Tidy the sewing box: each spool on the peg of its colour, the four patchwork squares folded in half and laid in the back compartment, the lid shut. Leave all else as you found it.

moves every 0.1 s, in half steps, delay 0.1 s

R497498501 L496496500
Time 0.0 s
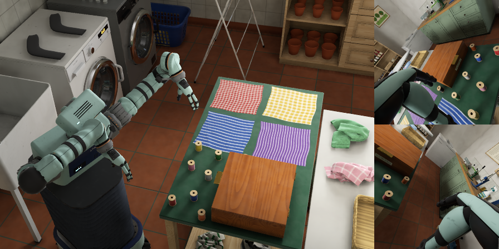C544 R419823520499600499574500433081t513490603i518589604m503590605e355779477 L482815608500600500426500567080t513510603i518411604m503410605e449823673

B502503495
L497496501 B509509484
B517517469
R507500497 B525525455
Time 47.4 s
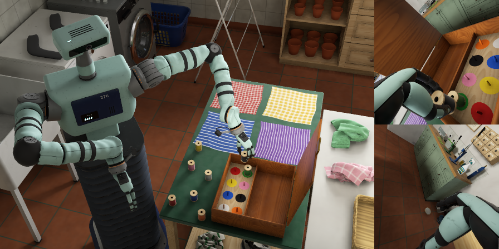C544 R430823489499600500540500408081t513490603i518589604m503590605e361746479 L543855563500600500428500570024t513481605i518446606m503443605e510772642

L482494424497530501500
L482496424497528501500
L482496429500528500500
L483494434500528500500
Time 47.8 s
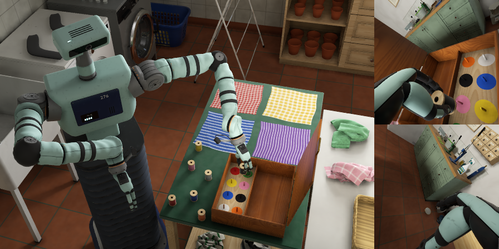C544 R430823489499600500540500408081t513490603i518589604m503590605e361746479 L540854546500600500446500584024t513481605i518446606m503443605e515775631

L485494442499528502500
L487496451497526501500
L490500459497520501500
L490508466500516500500
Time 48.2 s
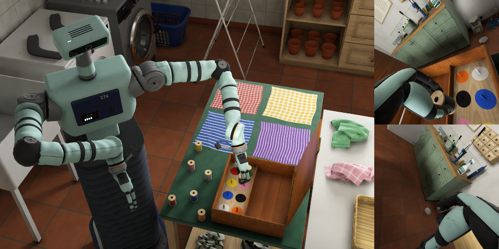C544 R430823489499600500540500408081t513490603i518589604m503590605e361746479 L537854533500600500464500593024t513481605i518446606m503443605e518780623

L492526474
L494542483498502499500
L493534491
L497516498
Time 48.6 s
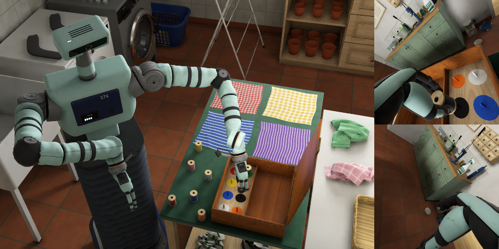C544 R430823489499600500540500408081t513490603i518589604m503590605e361746479 L536862528500600500470500595024t513481605i518446606m503443605e518788617

L497504501
hold
hold
hold
L497498501
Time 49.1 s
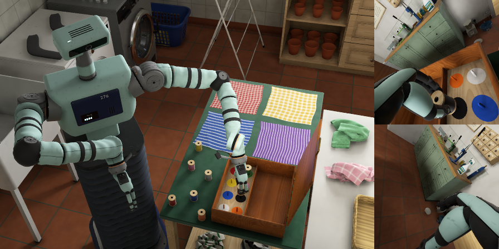C544 R430823489499600500540500408081t513490603i518589604m503590605e361746479 L536863527500600500470500595024t513481605i518446606m503443605e517790617

L498504499
L497506498
L496506500
L497508501
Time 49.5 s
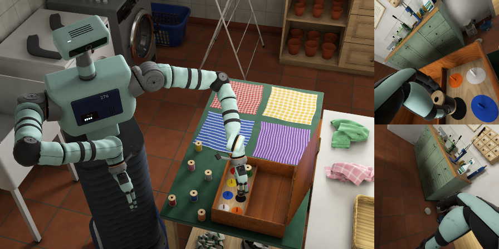C544 R430823489499600500540500408081t513490603i518589604m503590605e361746479 L536865527500600499470500595024t513481605i518446606m503443605e517792616

L499508502
L497506501
L497506501
L497508501
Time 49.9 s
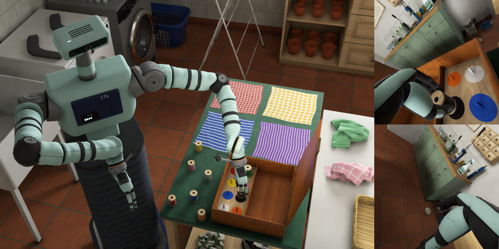C544 R430823489499600500540500408081t513490603i518589604m503590605e361746479 L536867527500600499470500595024t513481605i518446606m503443605e517793616

L497508501
L497506501
L496506502
L496506502
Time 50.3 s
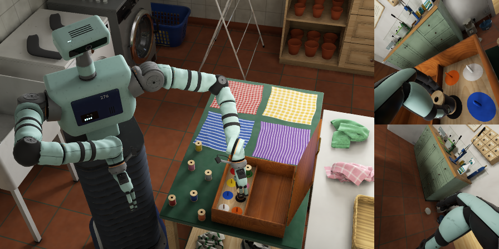C544 R430823489499600500540500408081t513490603i518589604m503590605e361746479 L536870527500600500470500595024t513481605i518446606m503443605e516795615

L499508502
L499506502
L497500501
hold
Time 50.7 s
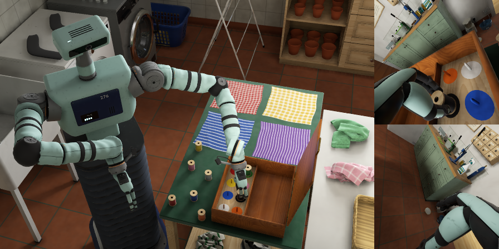C544 R430823489499600500540500408081t513490603i518589604m503590605e361746479 L536872527500600499470501595024t513481605i518446606m503443605e516797615

hold
Lt501494499i500504499m500501500
Lt499500500i500501500m500501500
Lt500501500i500499500m500499500
Lt500502500i500498500m500498500
